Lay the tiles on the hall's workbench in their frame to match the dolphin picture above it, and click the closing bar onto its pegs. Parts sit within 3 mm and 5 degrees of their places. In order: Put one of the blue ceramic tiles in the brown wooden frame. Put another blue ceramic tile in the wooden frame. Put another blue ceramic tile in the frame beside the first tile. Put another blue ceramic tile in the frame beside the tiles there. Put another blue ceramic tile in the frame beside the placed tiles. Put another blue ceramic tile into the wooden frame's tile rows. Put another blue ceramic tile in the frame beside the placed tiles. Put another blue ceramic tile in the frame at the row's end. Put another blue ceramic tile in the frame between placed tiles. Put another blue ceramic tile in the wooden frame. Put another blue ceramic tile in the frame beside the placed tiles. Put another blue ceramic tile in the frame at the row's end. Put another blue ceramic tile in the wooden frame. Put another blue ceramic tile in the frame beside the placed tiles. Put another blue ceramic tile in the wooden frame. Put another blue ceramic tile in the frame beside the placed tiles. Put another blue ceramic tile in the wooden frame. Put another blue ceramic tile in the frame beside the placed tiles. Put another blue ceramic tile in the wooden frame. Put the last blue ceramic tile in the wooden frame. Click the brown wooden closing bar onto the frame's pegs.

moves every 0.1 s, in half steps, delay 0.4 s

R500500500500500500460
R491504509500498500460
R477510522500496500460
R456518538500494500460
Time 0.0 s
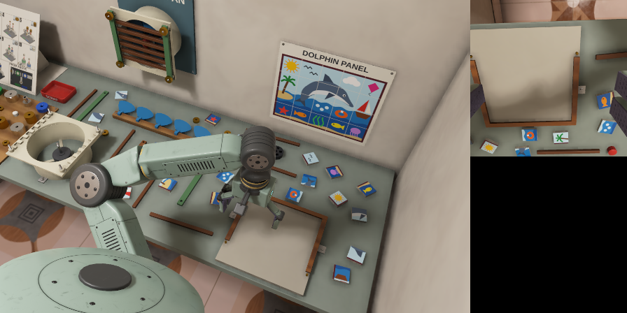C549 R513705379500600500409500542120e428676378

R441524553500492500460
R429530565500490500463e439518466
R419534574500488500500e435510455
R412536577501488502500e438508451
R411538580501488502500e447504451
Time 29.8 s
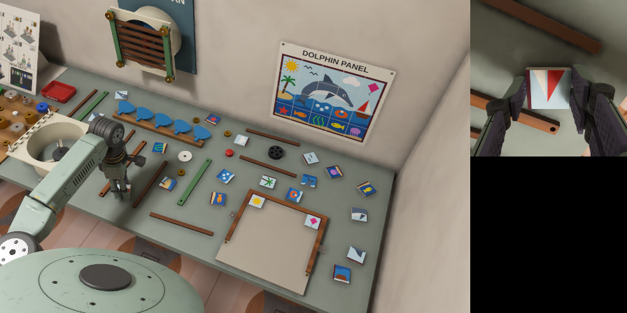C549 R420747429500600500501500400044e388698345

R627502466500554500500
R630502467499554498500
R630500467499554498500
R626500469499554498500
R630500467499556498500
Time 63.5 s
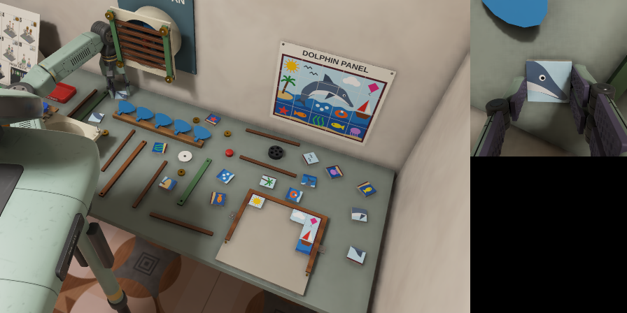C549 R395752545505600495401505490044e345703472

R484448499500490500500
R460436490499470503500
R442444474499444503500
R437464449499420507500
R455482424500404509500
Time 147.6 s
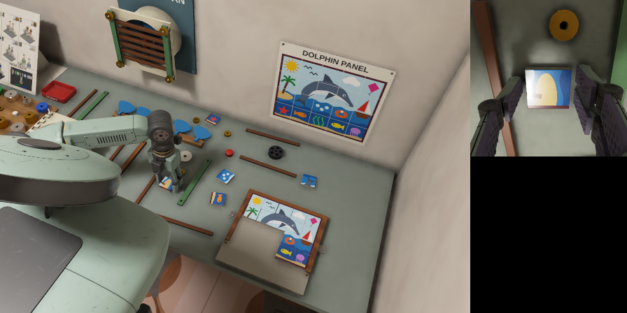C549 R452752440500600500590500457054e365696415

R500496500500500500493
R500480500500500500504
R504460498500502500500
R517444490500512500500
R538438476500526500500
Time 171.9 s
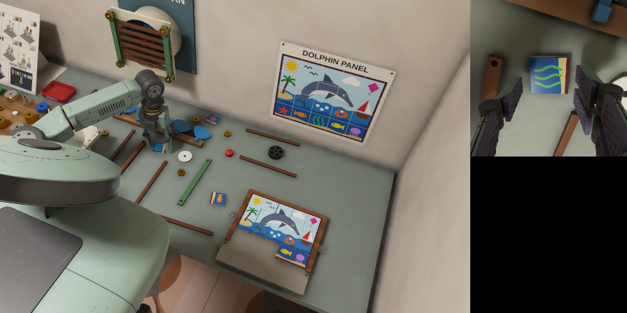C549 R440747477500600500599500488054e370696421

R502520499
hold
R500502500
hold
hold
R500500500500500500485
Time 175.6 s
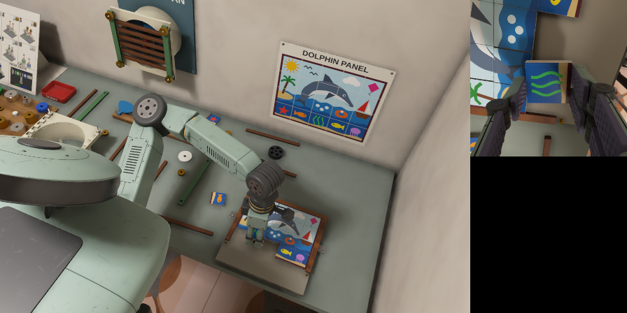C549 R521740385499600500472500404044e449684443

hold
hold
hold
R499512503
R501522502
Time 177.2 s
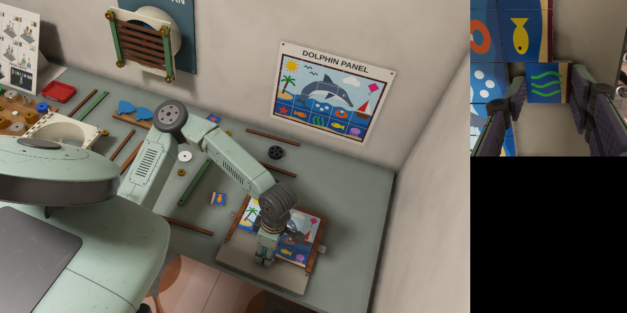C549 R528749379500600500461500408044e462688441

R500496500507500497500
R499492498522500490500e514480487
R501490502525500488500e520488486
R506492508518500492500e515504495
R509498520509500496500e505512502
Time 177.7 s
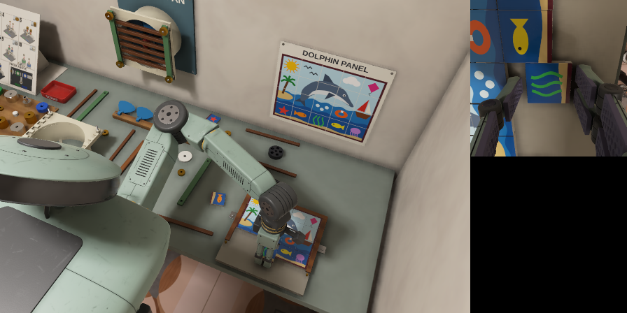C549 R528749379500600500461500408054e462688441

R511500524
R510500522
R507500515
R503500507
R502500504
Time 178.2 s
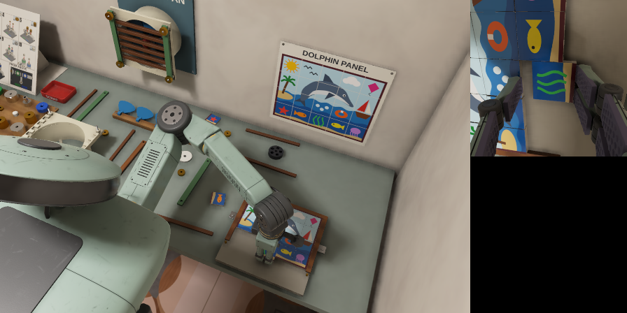C549 R529748381507599516462517409054e465687439

hold
hold
R498480496500500500496
R494460501500504500500
R484458532499514503500
R472470570499528507500
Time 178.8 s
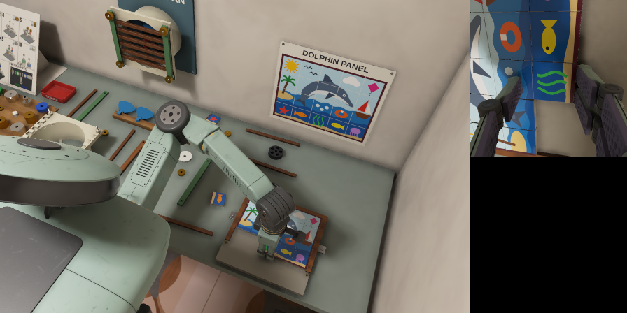C549 R530748384507599515462517409055e464688440

R464486600495538509500
R460496615492544510500
R457500618489544509500e399536524
R458502620489546509500e403522513
R457500623491546509500e407500503
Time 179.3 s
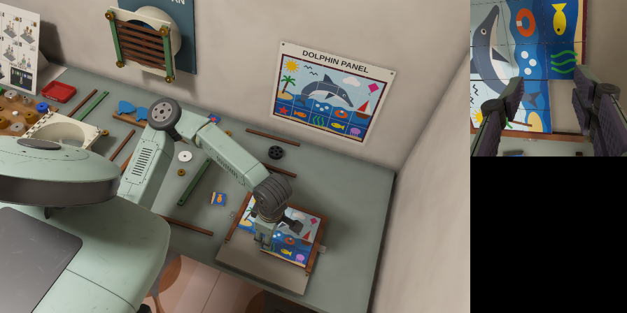C549 R528741388507599515456516412051e456687442

R456500621492548506500e422502498
R457500618495546504500e434502495
R457502623497548503500e441496492
R459500622501546502500e453500493
R459500622502548499500e463506495
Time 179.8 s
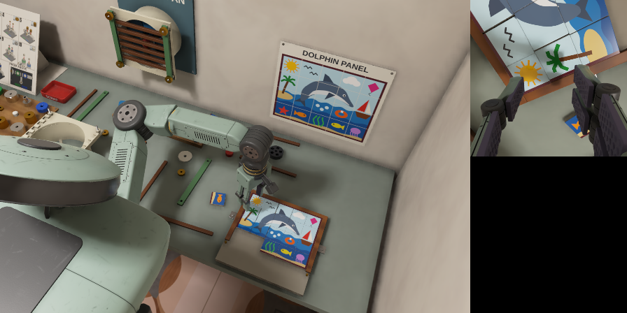C549 R516740421502600503421503438051e431695448

R460500619502548499500e470490492
R460500619503546501500e477492493
R460498624504546500500e486504498
R459502622505546498500
R459500622507548497500
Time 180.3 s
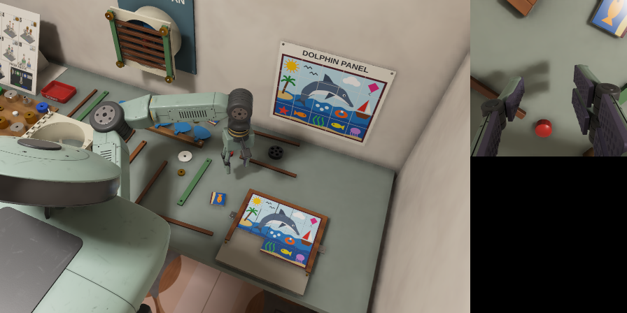C549 R505740452500600499403500475051e416696446

R459500622508548499500
R461500621508548499500
R463502618506546499500
R468512603507538501500
R477524581505530502500
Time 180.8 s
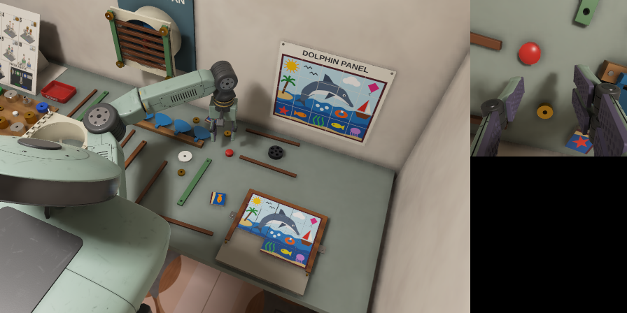C549 R494740484502600501401502516051e412698446

R489532549504518500500
R500534520503508501500
R503524503
hold
R504500498502500499500
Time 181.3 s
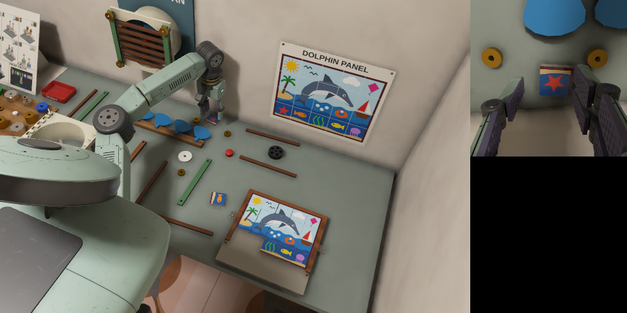C549 R484742511503600504414501550051e419700448

hold
R500502500
R500514500
R503528501
R503528501
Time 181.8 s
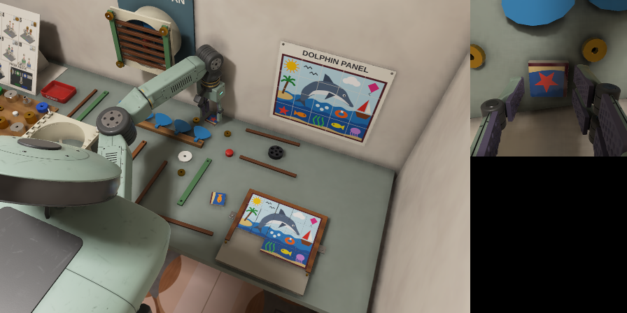C549 R484747514503600505415500553051e419703448

R502520499
hold
hold
hold
R500500500500500500488
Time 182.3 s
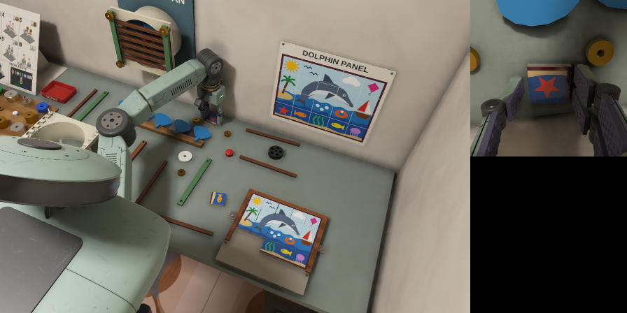C549 R484751514503600505415500553051e419705448

hold
hold
hold
hold
R500500500500500500493
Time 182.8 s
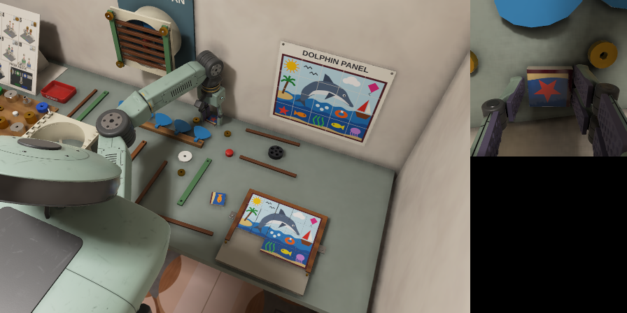C549 R484752514503600505415500553047e418705448

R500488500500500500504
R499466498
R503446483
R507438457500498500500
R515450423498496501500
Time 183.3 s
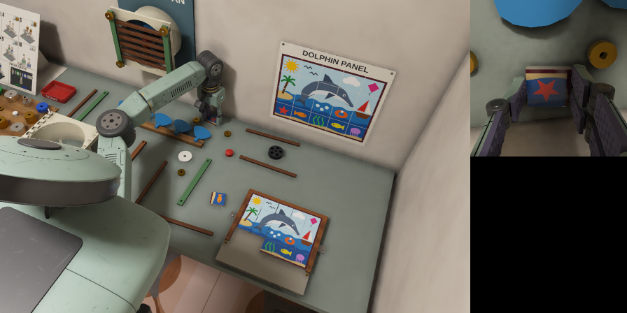C549 R484752514503600505415500553044e418705448

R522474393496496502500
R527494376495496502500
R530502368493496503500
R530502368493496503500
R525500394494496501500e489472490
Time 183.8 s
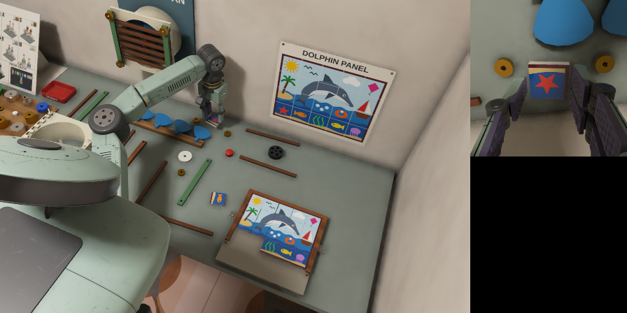C549 R486740502503600505414500552045e415699447

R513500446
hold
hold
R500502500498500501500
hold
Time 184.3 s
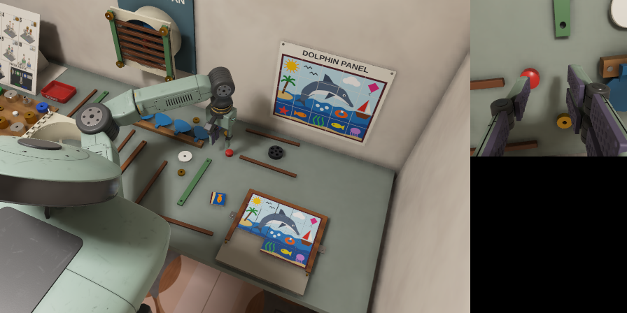C549 R493739473501600503413500549038e408696444

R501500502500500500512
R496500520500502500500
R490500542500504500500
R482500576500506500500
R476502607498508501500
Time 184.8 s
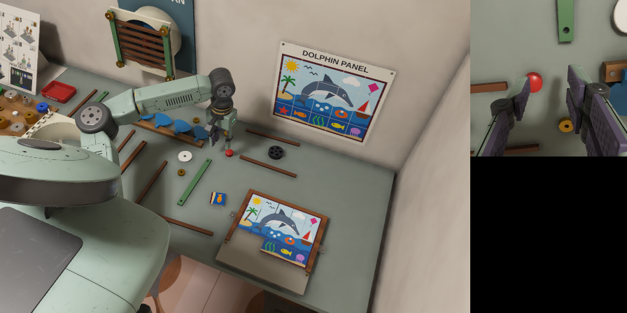C549 R493740472501600501413500549038e408694444

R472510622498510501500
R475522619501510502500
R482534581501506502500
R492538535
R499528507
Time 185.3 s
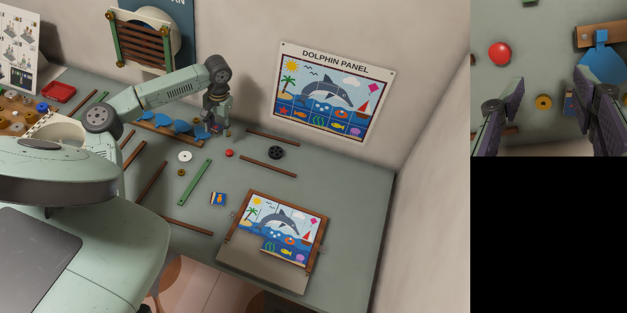C549 R489740490501600500415501553050e411696445

hold
hold
hold
hold
hold
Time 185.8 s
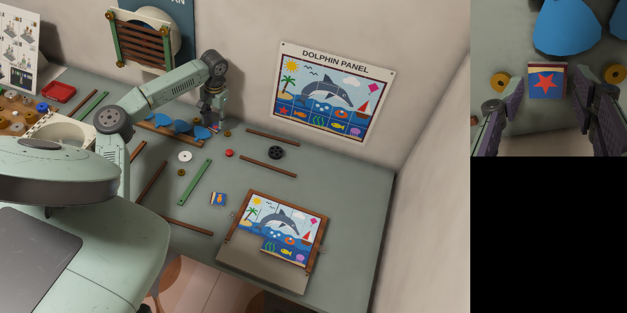C549 R486747504500600499417500556050e418700447

hold
R497500499
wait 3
R503516501500502500500
R503530501
R503530501
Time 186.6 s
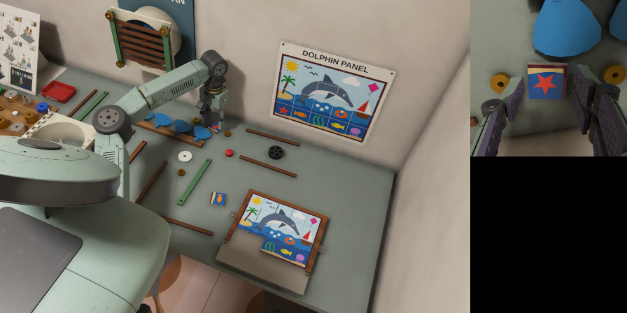C549 R486747504500600500417500556050e417700447

R500518500
R500508500
hold
hold
hold
R500500500500500500489
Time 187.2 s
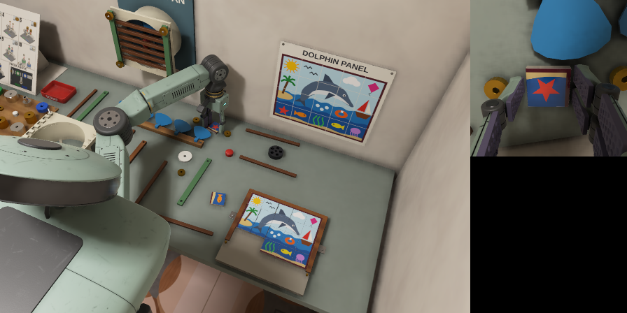C549 R486752504500600500418500557050e417703448

hold
hold
hold
hold
R500500500500500500493
R500490500500500500504
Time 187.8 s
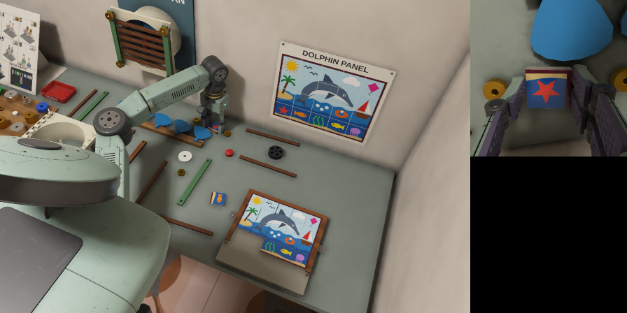C549 R486752504500600500418500557045e417703448

R500470500
R503448488
R508436465
R514446434500498500500
R521472405500494500500
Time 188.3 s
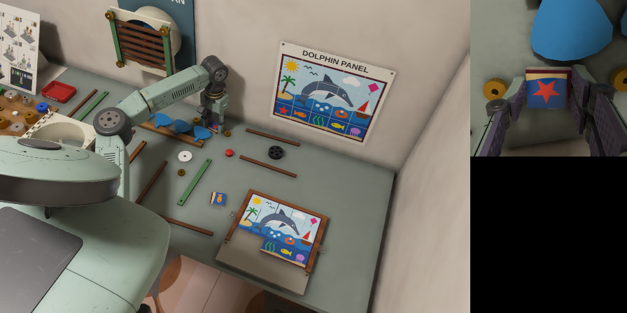C549 R486752504500600500418500557044e417703448

R527492385500494500500
R528500378498494501500
R528500378497494499500
R527500376497492499500
R529500375497492499500
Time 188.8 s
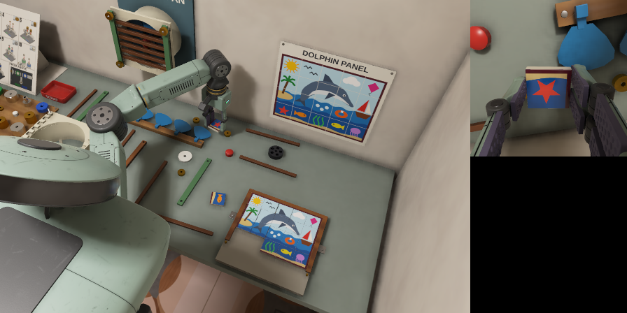C549 R489740492500600501417500555044e413696446

R528500378496494500500
R529502379498494501500
R529500379498494501500
R530500377497494499500
R530500377497494499500
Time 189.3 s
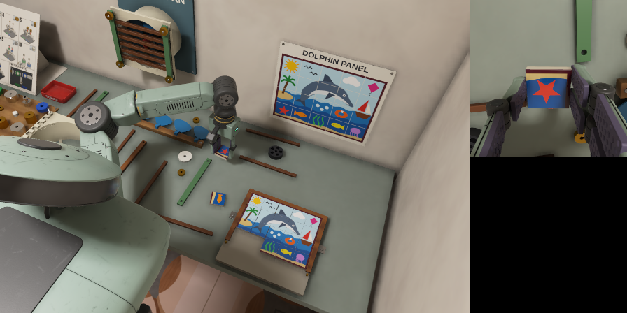C549 R496740460500600501413499550044e408693443

R530500377497494499500
R528500378498494501500
R529500375498494501500e570492508
R529498375497494499500e579496506
R527502385497494499500e581492500
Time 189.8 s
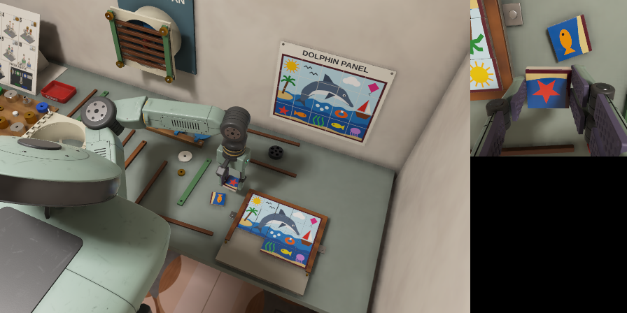C549 R503740429500600501411499545044e415688444

R523508402499494498500e581504500
R518516428e567524507
R510526465497498499500
R502526490
hold
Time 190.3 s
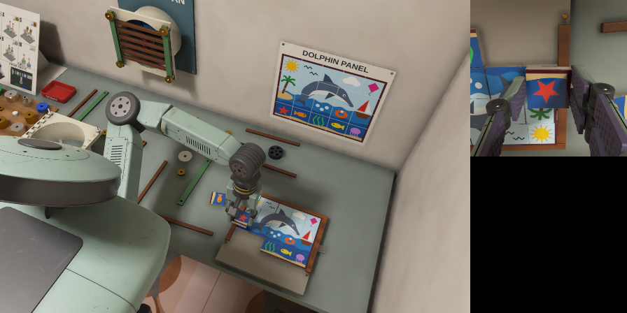C549 R510740398500600500408499540044e433684444

hold
hold
R503512501
R503524501
R501524502
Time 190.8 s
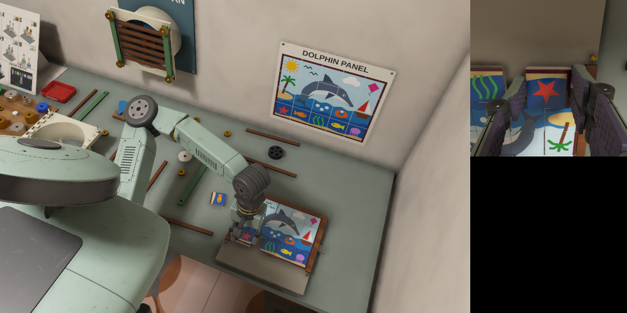C549 R512745388500600500408500539044e442688445

R499514503
R502506504
R502504505
hold
hold
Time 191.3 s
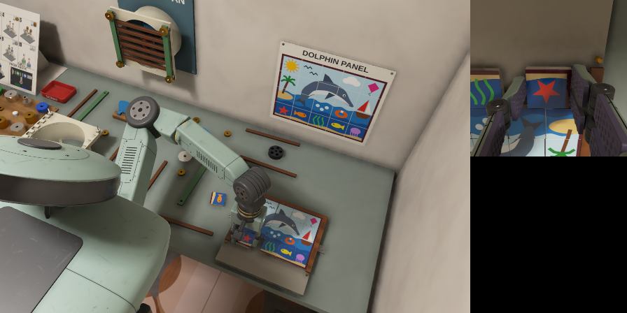C549 R513749389500600500408500539044e443690446

hold
R500500500500500500510
hold
hold
hold
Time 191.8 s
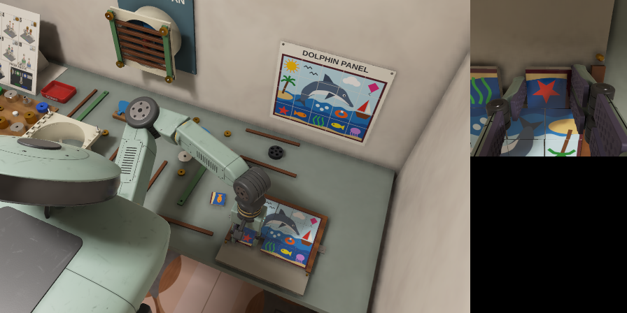C549 R513749389500600500408500539044e442690446

R502496499504500509500
R504492498510500522500
R498490501512500525500
R489494505508500518500
R480498509504500509500
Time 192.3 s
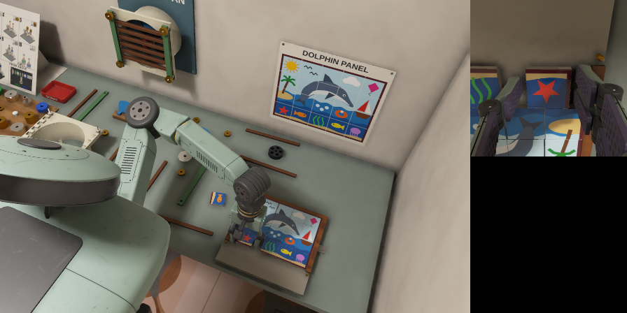C549 R513749389500600500408500539054e442690446

R476500511
R478500510
R485500507
R493500503
hold
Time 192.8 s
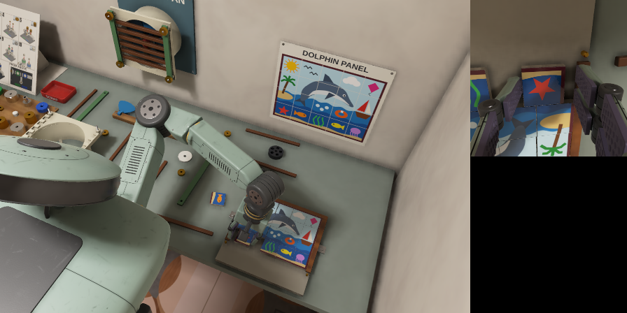C549 R511748390485599507409483538054e450685443

hold
R504482498
R505464502
R492458526499494498500
R473468556499486494500
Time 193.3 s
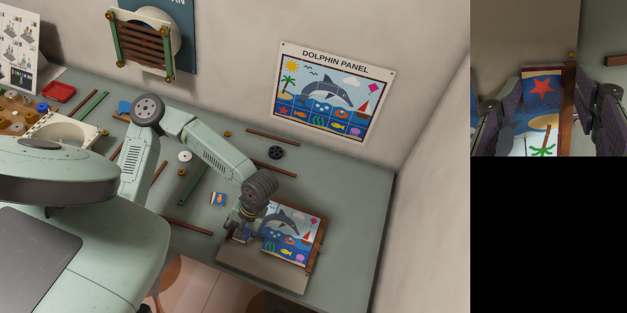C549 R508748392485599507409483538054e447685443

R459482580497480488500
R452494592497480484500
R447500601495478485500
R448504598496478486500
R458516583498480490500
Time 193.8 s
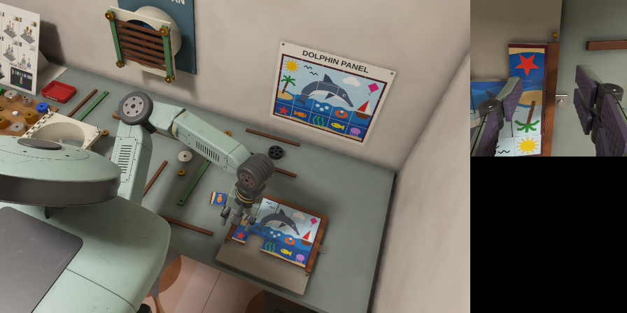C549 R505740399487599505406486532054e439684444

R468528561499486494500
R483534534
R494532511
R500520500500500500500
hold
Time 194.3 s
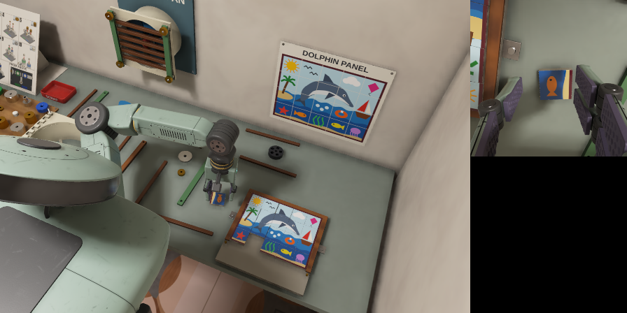C549 R493742422499600500401499515054e409694444

hold
hold
R502516499
R503530501
R503530501
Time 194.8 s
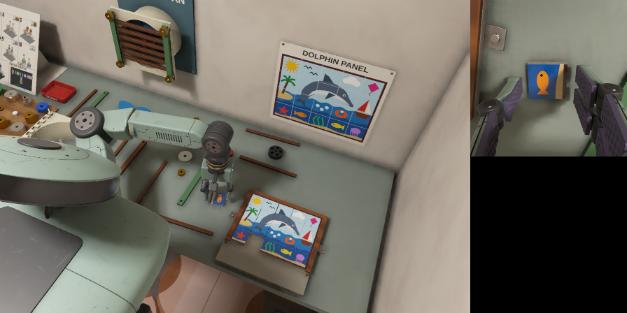C549 R492747425500600500401500513054e404699444

R500518500
R499508498
hold
hold
R500500500500500500485
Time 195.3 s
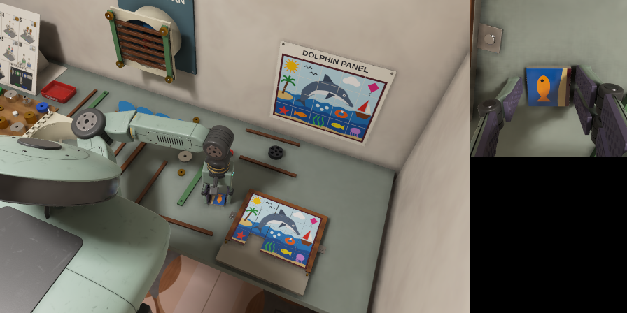C549 R492752425500600500401500513054e404701444

hold
hold
hold
hold
hold
R500490500500500500493
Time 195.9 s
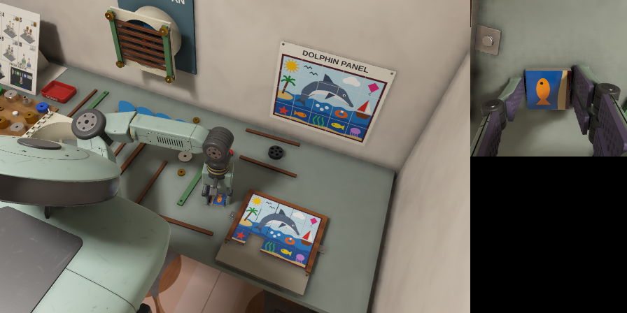C549 R492752425500600500401500513047e404701444

R500470500500500500504
R505450491500492500500
R515440476500478500500
R530446451499456498500
R545470425498434495500
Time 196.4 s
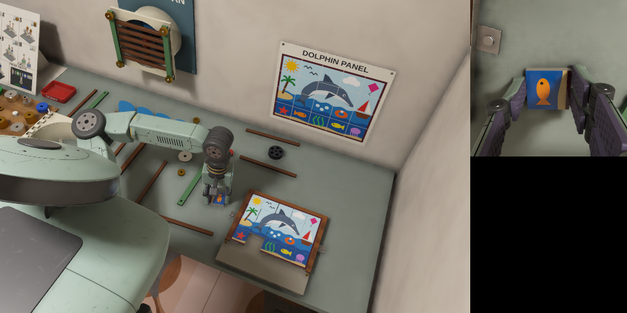C549 R492751425500600500401500513044e404701444

R556490406494418492500
R561498402491414491500e570470504
R560500400489412490500e580498512
R562502399487412491500e590512514
R555504407486418493500e587506507
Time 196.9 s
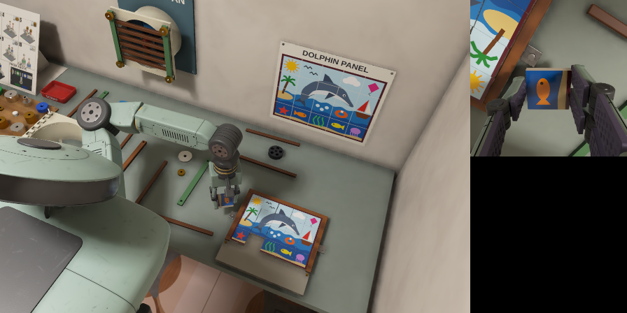C549 R498740415502600500401502484044e411689443

R549506419487428495500e585508503
R535514442492450497500e568516504
R521524469495472498500e545520502
R508524490
hold
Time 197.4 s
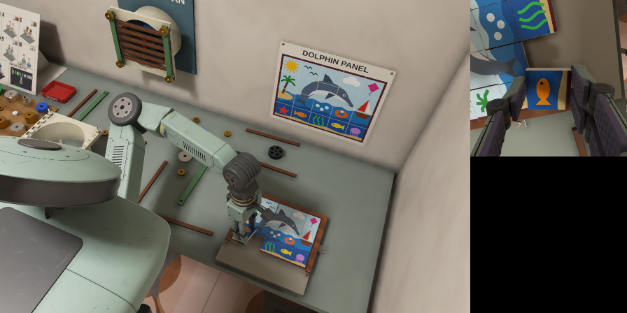C549 R514740388511599495445502416044e432686444

hold
R500500500
hold
R501508502
R501518502
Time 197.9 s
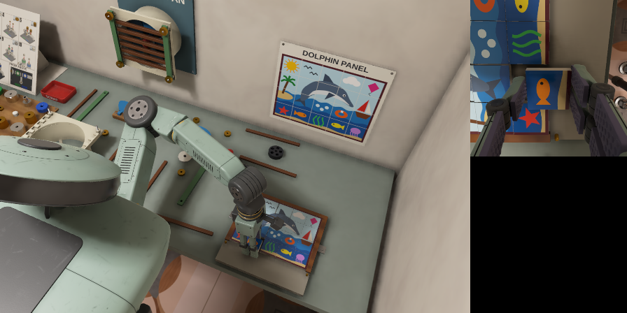C549 R518744382513599494461500408044e442689445

R501522502501500502500
R498516501502500505500
R500508500505500511500
R500508500507500516500
R502508499508500518500
R502506499506500513500
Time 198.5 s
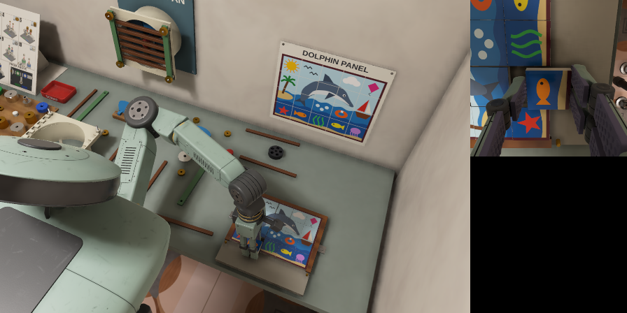C549 R518747382513599494461500408044e442690445

R502502499
hold
hold
R500500500500500500510
hold
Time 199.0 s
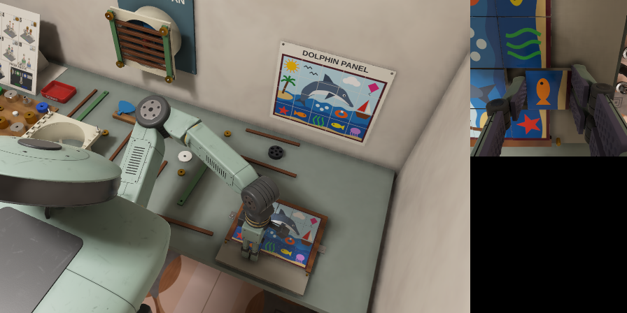C549 R518749382501600500461500408044e451686443

hold
hold
R499498498507500497500e510502498
R499492498523500492500e523500496
R503490501526500490500e525486488
